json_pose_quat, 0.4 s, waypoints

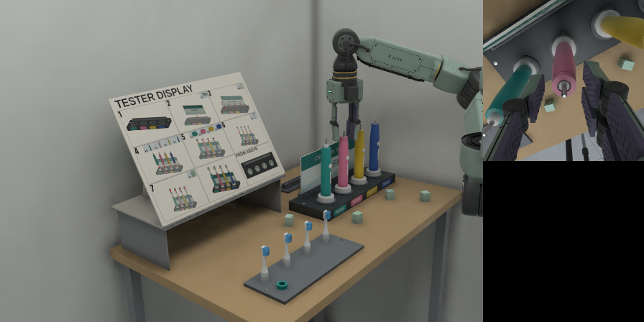R 662 -139 1051, 0 0 -100, -50 -87 0, 36. Base. Camera -83 1053 1442, 66 -69 -31, -73 -68 -4
{"arm": {"position": [0.662, -0.139, 1.051], "rotation": [0.000, 0.966, -0.258, -0.001], "gripper": 0.036}, "base": [0.000, 0.000, 0.000]}

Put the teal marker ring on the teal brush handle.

{"arm": {"position": [0.659, -0.130, 1.078], "rotation": [0.000, 0.966, -0.258, 0.000]}}
